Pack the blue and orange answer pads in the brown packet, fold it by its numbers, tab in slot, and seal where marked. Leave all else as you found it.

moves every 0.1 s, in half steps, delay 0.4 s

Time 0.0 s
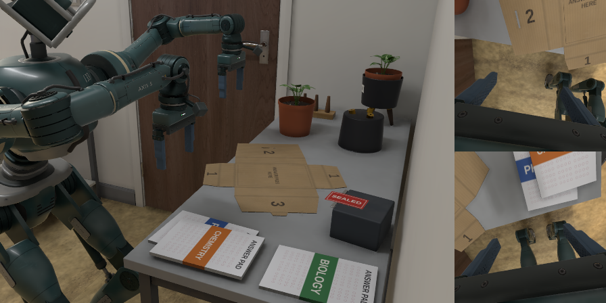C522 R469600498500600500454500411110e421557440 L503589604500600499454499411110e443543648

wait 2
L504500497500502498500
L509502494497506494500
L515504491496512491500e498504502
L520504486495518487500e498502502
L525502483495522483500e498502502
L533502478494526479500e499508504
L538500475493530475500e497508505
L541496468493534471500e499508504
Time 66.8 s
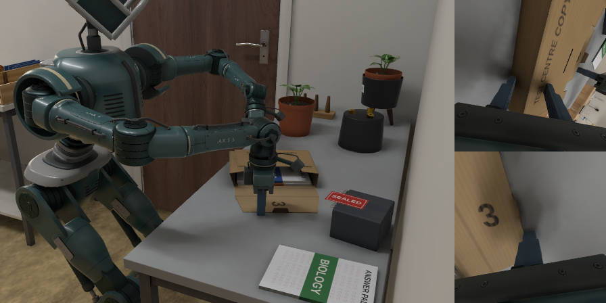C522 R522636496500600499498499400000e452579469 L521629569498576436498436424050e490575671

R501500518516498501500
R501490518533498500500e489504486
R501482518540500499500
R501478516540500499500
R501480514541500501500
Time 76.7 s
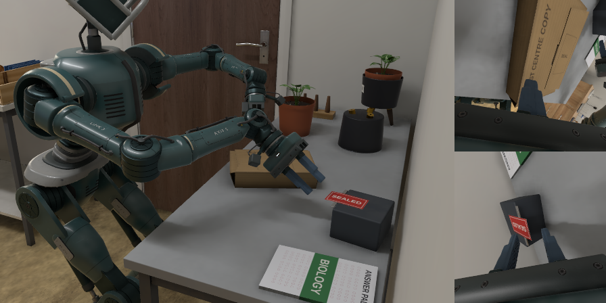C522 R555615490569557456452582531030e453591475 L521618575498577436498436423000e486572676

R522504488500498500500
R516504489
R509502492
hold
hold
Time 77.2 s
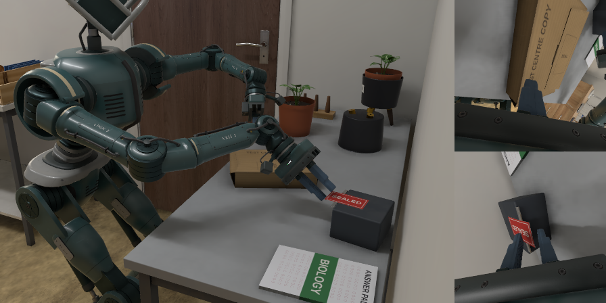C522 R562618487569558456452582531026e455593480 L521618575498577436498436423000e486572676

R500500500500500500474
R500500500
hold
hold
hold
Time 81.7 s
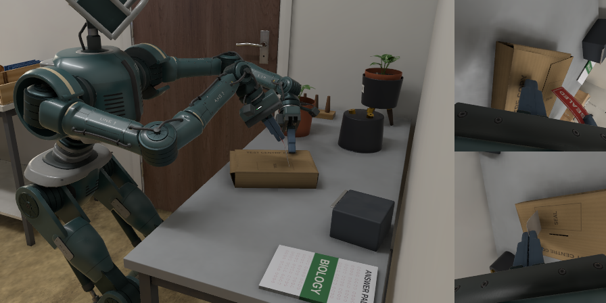C522 R538603542557582500418557500000e461588490 L548624563499576435499435424000e501576657

R474528501
R464530501
R464528501
R469530500
R474532501
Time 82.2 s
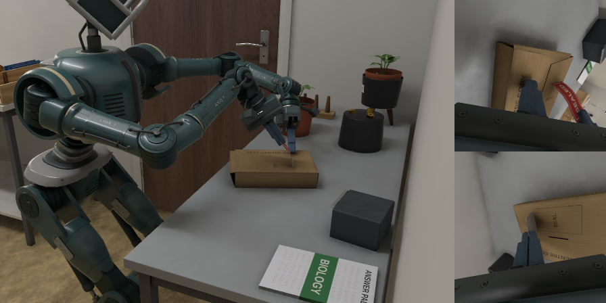C522 R538607542557582500418557501000e460589490 L548624563499576435499435424000e501576657

R482534499
R486534501500498500500
R492532499
R492526501500500500514e495506493
R496516501e497502496
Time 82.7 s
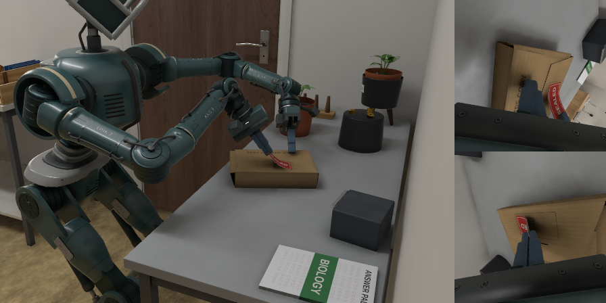C522 R529614542557582500418557501000e456597486 L548624563499576435499435424000e501576657

hold
hold
R500500500
R490498500
R480496500
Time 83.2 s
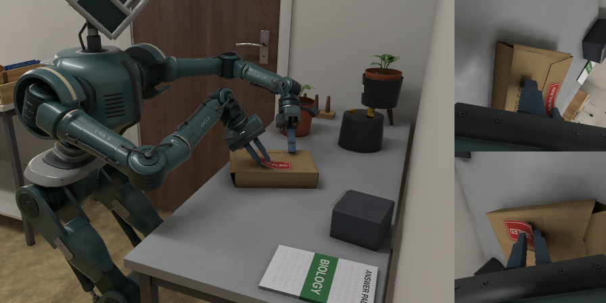C522 R527621542557582500418557500014e454600484 L548624563499576435499435424000e501576657

R474492501
R478490500
R500484500
R528480499
R561482499
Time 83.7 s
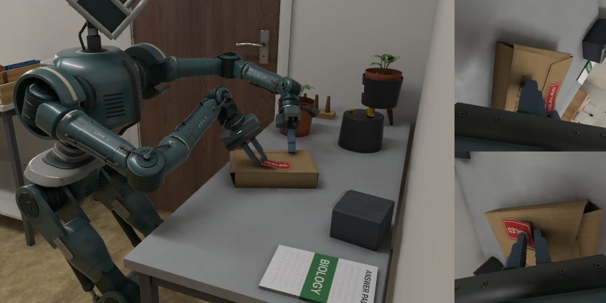C522 R524620542558582500418558500014e454601483 L548624563499576435499435424000e501575657

R583492499
R589500500e525468536
R581506499
R557518500
R533530500
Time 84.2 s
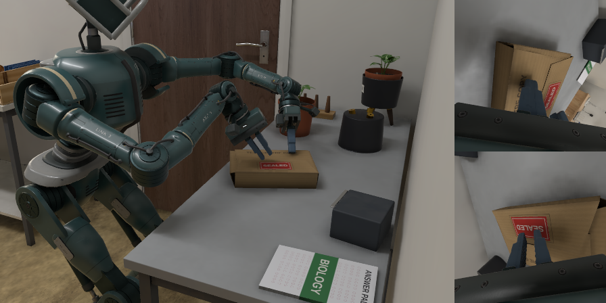C522 R531616542557582500418557500014e455598485 L548624563499576435499435424000e501575657

R514530499
R504524499
hold
hold
R498508498 L498512500
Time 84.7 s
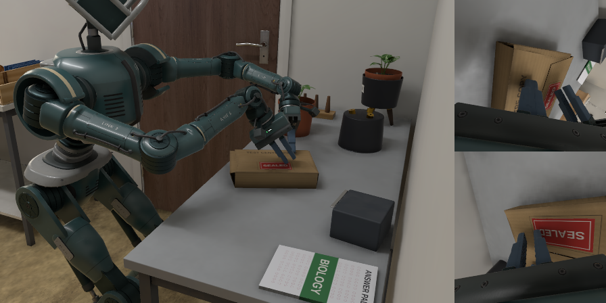C522 R546620542557582500418557501014e460594493 L548624563499576435499435424000e501576657

R492508499
R478508500 L500514500
R464508501
R455508500
R451508499
R449508499
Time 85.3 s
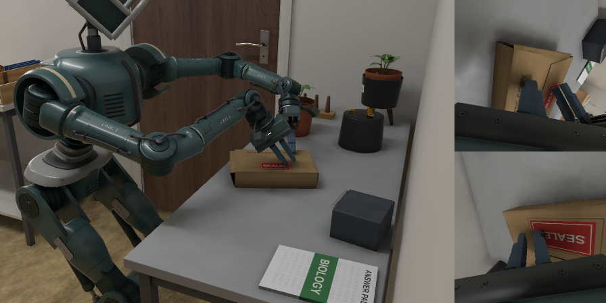C522 R545621542558581500419558500013e459596493 L548624563499576435499435424000e501576657

R449508499e487510476
R453508500
R457504500
R471488497
R488468492499500504526 L500510500
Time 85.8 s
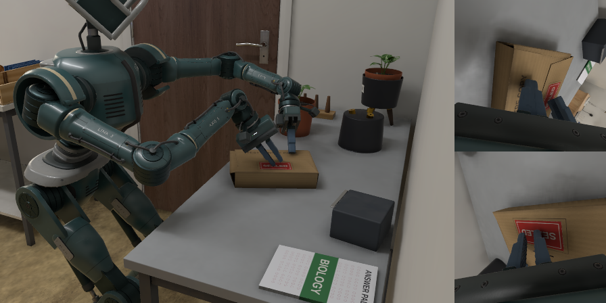C522 R535621542559581500419559500014e456600487 L548624563499576435499435424000e501576657

R507440480 L498502500e498490502
R514426467 L498486502502500500540
R515424461 L498458511
R514432463 L500430520500500500500
R511448473 L501418528
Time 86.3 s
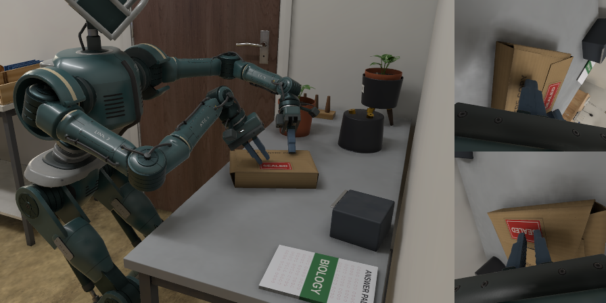C522 R527618541558582500418558500017e454600483 L548624563499576435499435424000e501576657

R509468482 L500422531
R504486491 L498442525
L499464516
L501484508
hold
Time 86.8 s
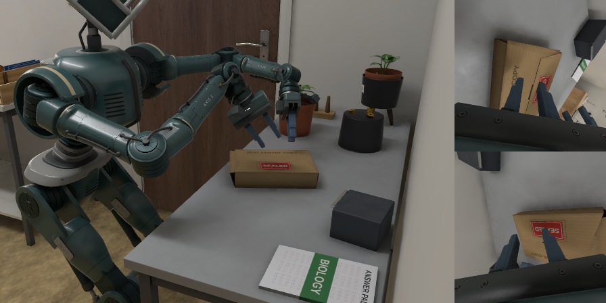C522 R530600533557582500418557500040e456590481 L548612567499577436499436423029e500571659

hold
hold
hold
hold
hold
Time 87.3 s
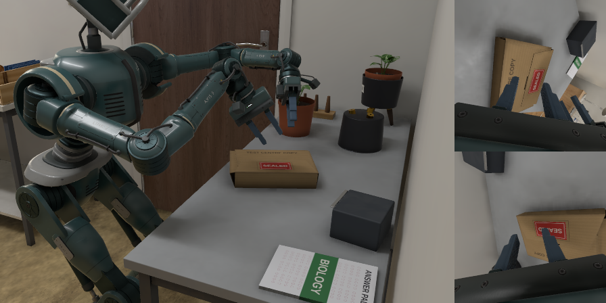C522 R531599532557582500418557500040e456589480 L548603571499577436499436423040e498569661

hold
hold
hold
hold
hold
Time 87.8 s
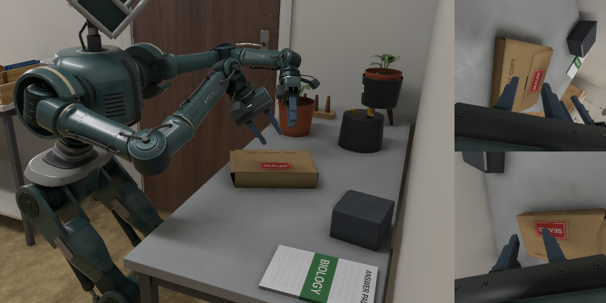C522 R531599532557582500418557500040e456589480 L548603571499577436499436423040e498569661

hold
hold
hold
hold
hold
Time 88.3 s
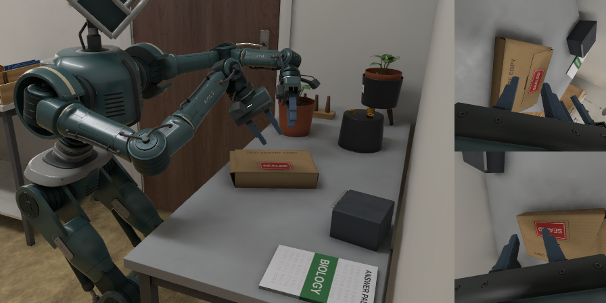C522 R531599532557582500418557500040e456589480 L548603571499577436499436423040e498569661

done
